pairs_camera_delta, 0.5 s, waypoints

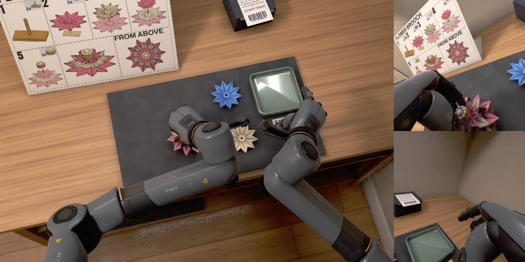R 226 -47 1190, -19 -9 98, 69 -72 6, 71, tips 17 -13 122, 29 105 124, 6 44 75, -13 40 67. L -22 -4 1268, -3 31 95, 65 73 -21, 19, tips 17 -28 124, 25 -64 125, 6 -63 124, -13 -41 60. Camera 1280, 1 -33 -94

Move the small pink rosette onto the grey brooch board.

R: position x=+0 y=+0 z=+0 grip=-1 thumb thumb_x=+0 thumb_y=+0 thumb_z=+0 index index_x=+0 index_y=+0 index_z=+0 middle middle_x=+0 middle_y=-1 middle_z=+0 ring ring_x=+0 ring_y=+0 ring_z=+0 | L: position x=-10 y=-5 z=-18 rotation rx=+2.0 ry=+0.9 rz=+1.3 grip=-15 thumb thumb_x=+1 thumb_y=-4 thumb_z=+0 index index_x=+0 index_y=+2 index_z=-1 middle middle_x=+0 middle_y=+1 middle_z=+0 ring ring_x=+0 ring_y=+0 ring_z=+1
